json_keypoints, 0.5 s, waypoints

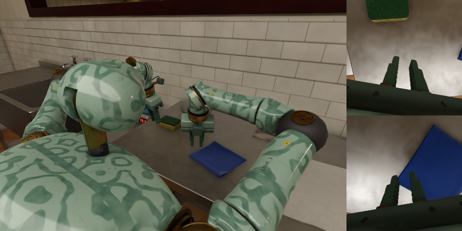R 524 -15 957, 18 9 -98, 47 -88 0, 21. L 524 177 1000, 24 -9 -97, -30 -95 1, 21. Camera -32 -298 1384, 73 51 -45, 57 -82 -1
{"right": {"points": [502.7, -25.9, 1074.1, 514.1, 3.5, 956.5, 533.5, -33.0, 956.5]}, "left": {"points": [495.2, 187.2, 1115.7, 517.7, 157.1, 999.9, 530.0, 196.6, 999.4]}}

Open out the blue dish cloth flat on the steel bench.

{"right": {"points": [505.5, -34.0, 1028.8, 517.1, -4.9, 911.1, 535.9, -41.7, 911.1]}, "left": {"points": [495.4, 186.9, 1115.6, 517.9, 156.9, 999.8, 530.1, 196.4, 999.3]}}
